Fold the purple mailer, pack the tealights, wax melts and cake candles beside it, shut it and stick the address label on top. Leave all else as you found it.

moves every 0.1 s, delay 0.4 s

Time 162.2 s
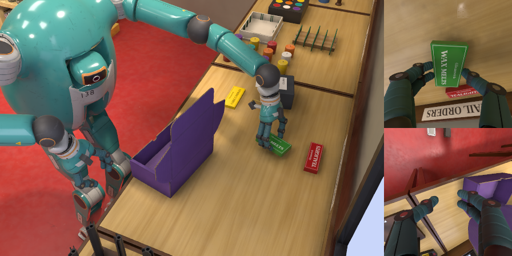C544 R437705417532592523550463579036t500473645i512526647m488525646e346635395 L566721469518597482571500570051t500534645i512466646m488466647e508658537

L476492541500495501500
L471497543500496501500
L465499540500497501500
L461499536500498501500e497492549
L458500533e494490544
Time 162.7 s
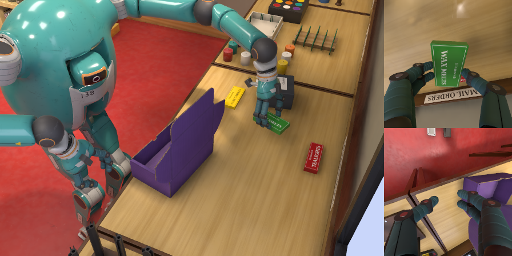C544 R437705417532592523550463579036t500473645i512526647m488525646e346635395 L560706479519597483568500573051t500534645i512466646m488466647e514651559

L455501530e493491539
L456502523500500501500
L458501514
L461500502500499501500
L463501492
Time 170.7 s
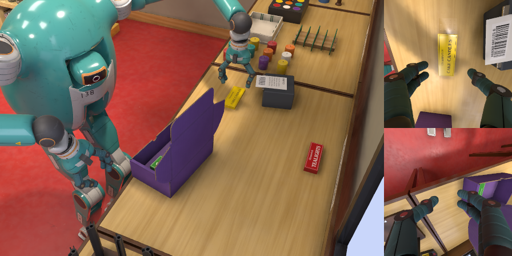C544 R437705417532592523550463579036t500473645i512526647m488525646e346634395 L540715536499600497591499458076t500547645i512454646m488454647e506645604

L499521504t500492500i500506500m500506500
L499519502t500498500i500502500m500502500
L499517501t500501500i500501500m500501500
L500516501t500503500
L500514501
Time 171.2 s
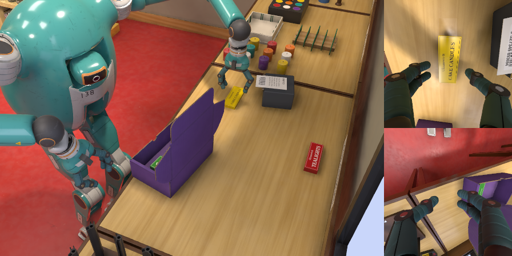C544 R437705417532592523550463579036t500473645i512526647m488525646e346635395 L539725538499600498591501459064t500541645i512460647m488459647e507648604

L500508500i500499500
hold
hold
Lt500496500i500504500m500504500
Lt500488500i500512500m500512500
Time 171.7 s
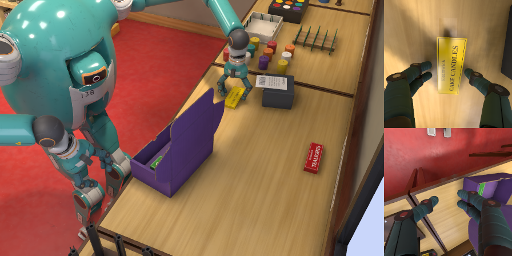C544 R437705417532592523550463579036t500473645i512526647m488525646e346635395 L539732538499600498591501459063t500541645i512461646m488461647e507652603

Lt500488500i500512500m500512500
Lt500498500i500501500m500502500
Lt500496499i500503499m500503499
Lt500492498i500505499m500505499
Lt500491498i500507499m500507499
Lt500491498i500507499m500508499
Li500507499
Li500507499
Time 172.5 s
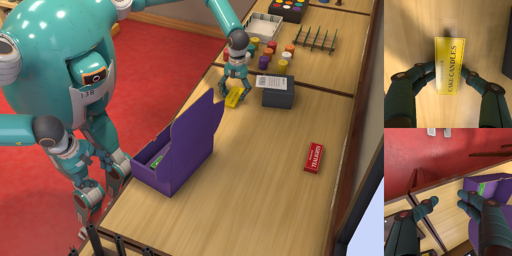C544 R437705417532592523550463579036t500473645i512526647m488525646e346635395 L539732538499600498591500459047t500532645i512468646m488469647e507652603

hold
L500498500
L500489500
L500478500
L500470500
L500466499
L499463497500499500500
L496462494500497500500
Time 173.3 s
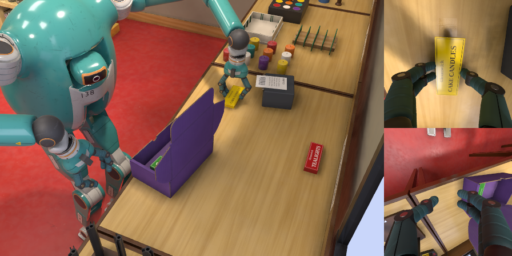C544 R437705417532592523550463579036t500473645i512526647m488525646e346634395 L539729538499600498591500459045t500532645i512470646m488470647e507650604

L490470484500492500500e502488494
L484481473500486500500
L477491463500481500500
L473497457500478500500
L472500454500477500500
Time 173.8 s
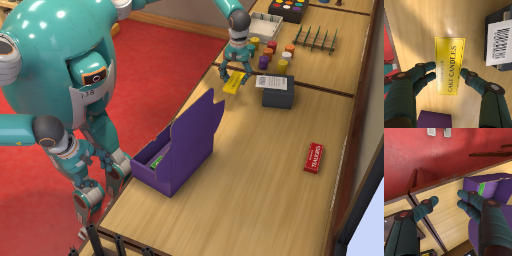C544 R437705417532592523550463579036t500473645i512526647m488525646e346635395 L538710536499600498593500462045t500532645i512470646m488470647e506643604

L472501454500477500500
L472501454499476500500e510504462
L472500456499476500500
L472499455499476500500
L472500455500477500500
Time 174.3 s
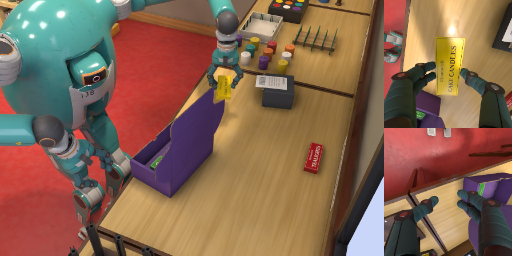C544 R437705417532592523550463579036t500473645i512526647m488525646e346635395 L524706515500600498600500499045t500532645i512470646m488470647e512646588

L472500454500477500500
L472501455499476500500
L472500455499476500500e494501453
L472500455499476500500e491499451
L472500455499477500500
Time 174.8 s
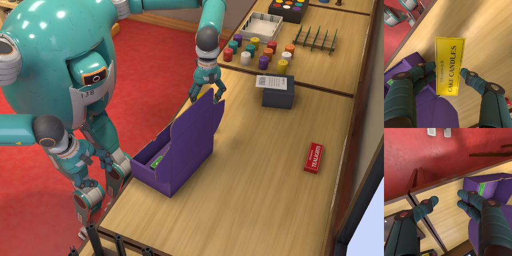C544 R437705417532592523550464579036t500473645i512526647m488525646e346635395 L508706490501600499591500542045t500532645i512470646m488470647e515649563

L474501459499479500500
L484499474499487499500
L495500492500495500500
hold
hold
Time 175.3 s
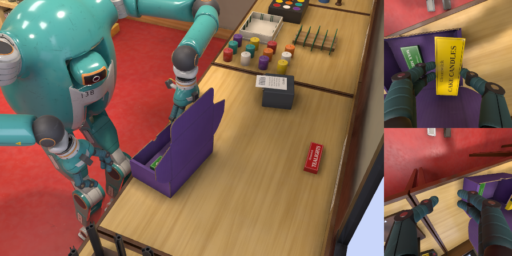C544 R437705417532592523550463579036t500473645i512526647m488525646e346635395 L492707466501600499564500577045t500532645i512470646m488470647e509650538

hold
hold
L500512499
L501525499
L502531499
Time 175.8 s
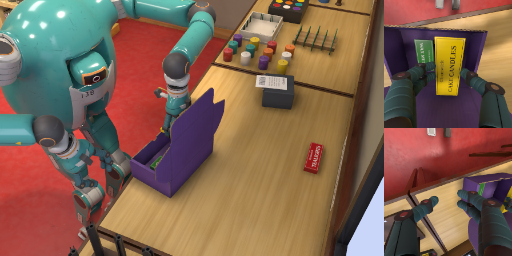C544 R437705417532592523550463579036t500473645i512526647m488525646e346635395 L489707462501600499558500582045t500532645i512470646m488470647e508650535

L501530498500500499500
L501528498
L501524499
L500521500e499508500
L500517500
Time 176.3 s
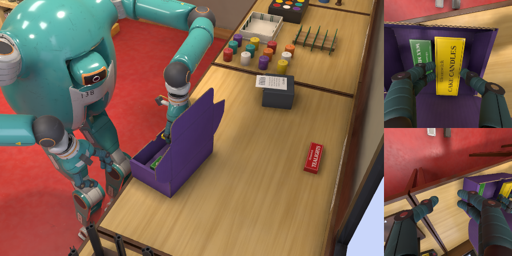C544 R437705417532592523550463579036t500473645i512526647m488525646e346635395 L490717461501600499558500582045t500532645i512470646m488470647e507656535

L500514500
L500512500
L500507500
hold
hold
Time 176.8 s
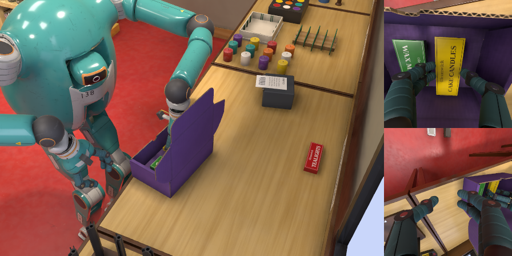C544 R437705417532592523550463579036t500473645i512526647m488525646e346635395 L490729461502600499558500582045t500532645i512470646m488470647e506662534

Lt500493499i500505499m500505499
Lt500498500i500502500m500502500
Lt500501500i500499500m500499500
Lt500502500i500498500m500498500
Lt500503500i500496500m500496500
Lt500504500i500495500m500495500
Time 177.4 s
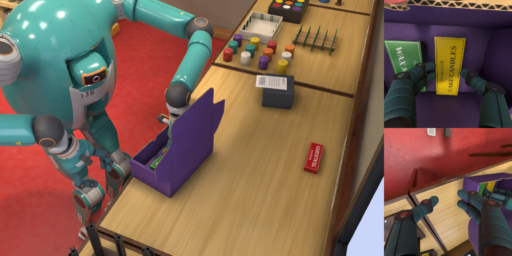C544 R437705417532592523550463579036t500473645i512526647m488525646e346635395 L490731461502600499558500582045t500532645i512470646m488470647e506663534

Lt500505500i500493500m500494500
Li500495500
hold
hold
hold
hold
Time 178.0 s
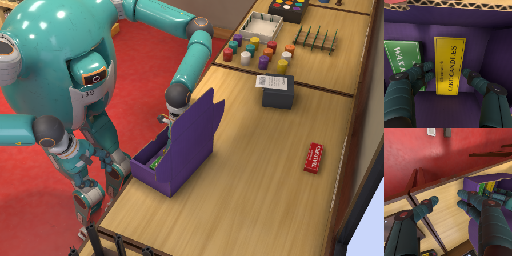C544 R437705417532592523550463579036t500473645i512526647m488525646e346635395 L490731461502600499558500582057t500538645i512464646m488464647e506663534

R492498501 L500489500
R484496502 L500476500
R480495503 L500466500
R480496503501500500500 L500463501
R481496503 L503461504500500500500
R481496503 L506464510
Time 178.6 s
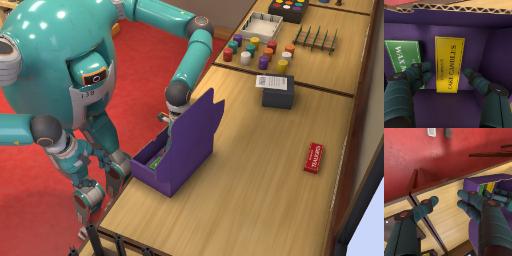C544 R434704417532592522550463579036t500473645i512526647m488525646e342633396 L490726461502600498558500582060t500539645i512462646m488462647e507660534

R481496503 L513473522499500499500e509482524
R483496503 L520485535498500498500e512487538
R490498502 L525494544498500497500e513493548
L527499548499500497500e510496552
R500500500 L528499549499499497500e506495554
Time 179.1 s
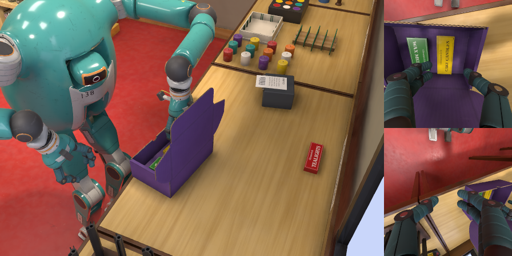C544 R423702419532592523550463578036t500473645i512526647m488525646e332629402 L493707466503600498558500582060t500539645i512462646m488462647e510650540

L529498548498500497500e502493555
L528500546498500497500
L529499543499500497500
L532498533499500497500
L534500521498500497500
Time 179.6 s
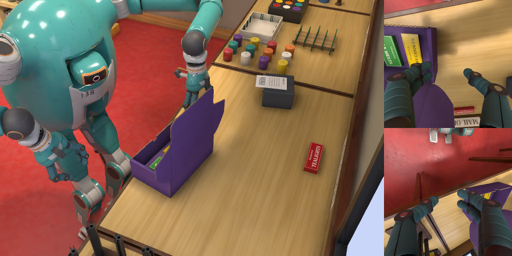C544 R420701419532592523550463578036t500473645i512526647m488525646e329628403 L509705491509599493557500582060t500539645i512462646m488462647e514646569

L536500506497499496500
L538500493497500495500
L541500480498500495500
L543500471497500495500
L543500467497500495500e505504467
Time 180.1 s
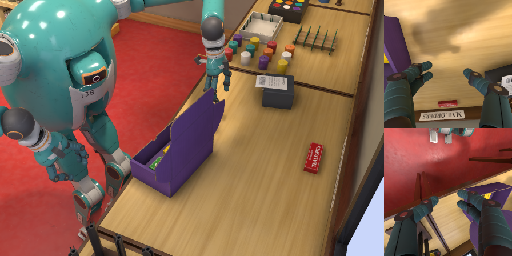C544 R420701420532592523550463579036t500473645i512526647m488525646e329628403 L527705505515598489557501582060t500539645i512462646m488462647e512645586

L541500468497500495500
L525500480
L508499493499500498500
L500499499
hold
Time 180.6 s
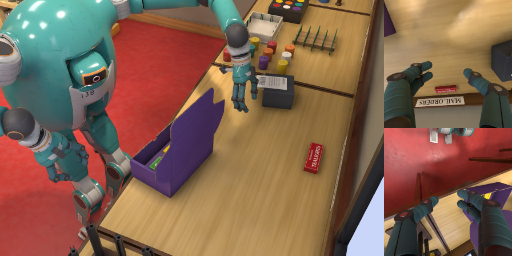C544 R420701420532592523550463579036t500473645i512526647m488525646e330628403 L550705490523596484557500582060t500539645i512462646m488462647e515648572

hold
hold
hold
R500499499 L500500500
hold
hold
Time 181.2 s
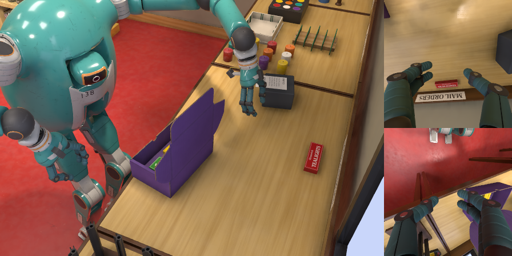C544 R420701419532592523550463579036t500473645i512526647m488525646e329628403 L552705489525595483557500582060t500539645i512462646m488462647e515648570

R500500500
hold
B504498503
B514493513
B527486525
B539480536
B547477542
B548477543
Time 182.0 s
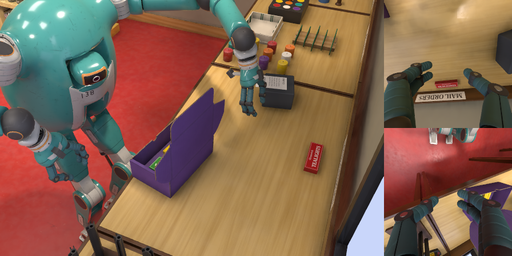C544 R421701419532592523549463579036t500473645i512526647m488525646e333628400 L552705489525595483556500583060t500539645i512462646m488462647e515648570

B542479538
B532484529
B518491517
hold
hold
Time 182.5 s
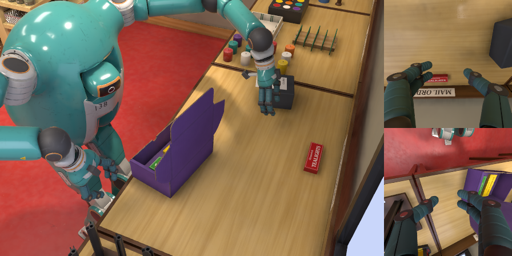C544 R450701402528592528537463585036t500473645i512526647m488526646e365628370 L570705490527595487544500590060t500539645i512462646m488462647e521648565

hold
hold
hold
hold
hold
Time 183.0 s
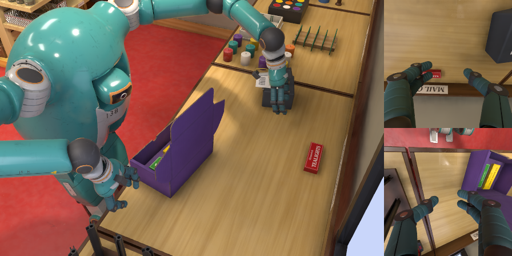C544 R458701399527592529534463587036t500473645i512526647m488526646e372628365 L574705492527595488540500592060t500539645i512462646m488462647e522648565

hold
hold
hold
R500499500 L500499500
R500498500e499501501 L500497500e501501501
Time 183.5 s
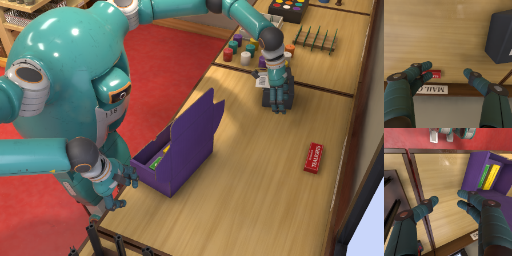C544 R458701399527592529534463587036t500473645i512526647m488526646e372628365 L574705492527595488540500592060t500539645i512462646m488462647e522648565

Re498504501 Le503504503
Re497507502 Le505508504
Re496510503 Le506510504
R500498500e495512504 L500496500e506511504
Re495514504 L500497500e506513503
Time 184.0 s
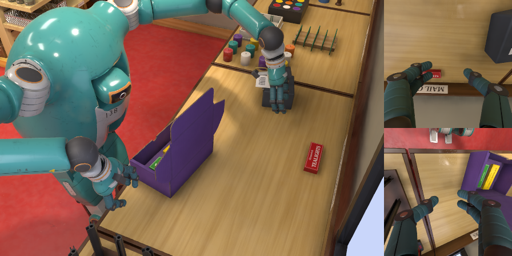C544 R458701398527592529534463587036t500473645i512526647m488526646e372629366 L574704492527595488540500591060t500539645i512462646m488462647e523649565

Re495516504 Le506514502
Re496517504 Le505515501
R500500500e497518503 L500500500e505515501
Re498518503 Le504514500
R501500499e499517502 L500500500e504513499
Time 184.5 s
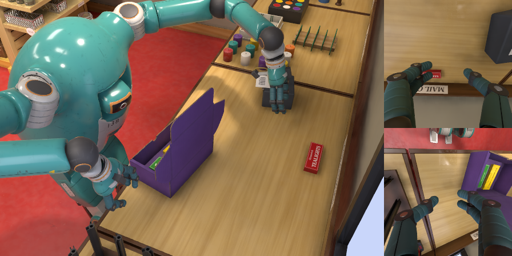C544 R458701399527592529534463587036t500473645i512526647m488526646e370636367 L574705492527595488540500591060t500539645i512462646m488462647e526656566

R501500499e499514501 L500500500e503511499
R500501500e500511501 Le502508499
Re500508501 L500502500
R500501500
hold
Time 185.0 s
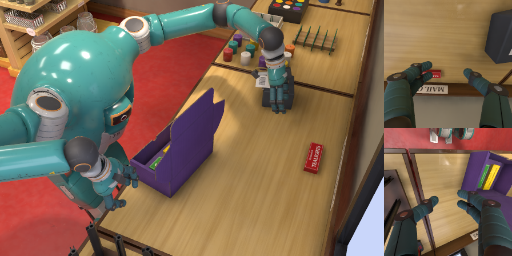C544 R458701399527592529534463587036t500473645i512526647m488526646e369645369 L574705492527595488540500591060t500539645i512462646m488462647e528664566

hold
hold
hold
hold
Lt500504501i500496501m500496501
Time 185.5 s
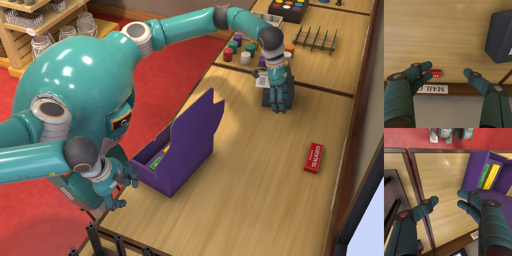C544 R458701399527592529534463586036t500473645i512526647m488526646e369647369 L574705492527595488541500591060t500539645i512462646m488462647e529665566

Lt500520501i500480501m500480501
Lt500542494i500457495m500457494
Lt500551485i500451489m500450487
L500500500t500544480i500456482m500458483
Lt500526484i500473484m500474486
Li500485489m500485490
